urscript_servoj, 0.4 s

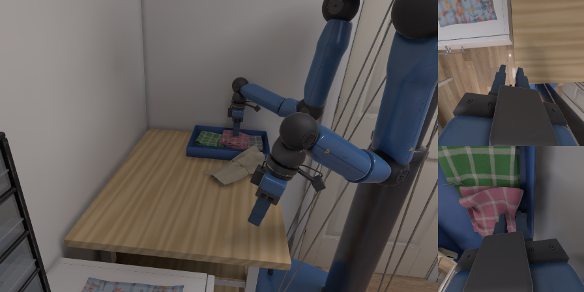R joints 36 -1 103 -1 -101 -34, 360 -426 44, 0 -1 -100, -5 -100 1, 22. L joints 21 -14 134 6 -106 -39, 362 300 151, 26 0 -97, -33 -94 -8, 24. Torso joints 788. Base. Camera 480 828 583, -3 -90 -44, -100 0 6
servoj([0.6365, -0.0205, 1.7999, -0.0119, -1.7709, -0.5929]) # right
rq_move(195) # right
servoj([0.3620, -0.2491, 2.3410, 0.0985, -1.8494, -0.6752]) # left
rq_move(189) # left
set_torso([0.788])
set_base([0.000, 0.000, 0.0000])

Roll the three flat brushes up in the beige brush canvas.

servoj([0.6270, -0.0260, 1.8568, -0.0341, -1.8000, -0.5933]) # right
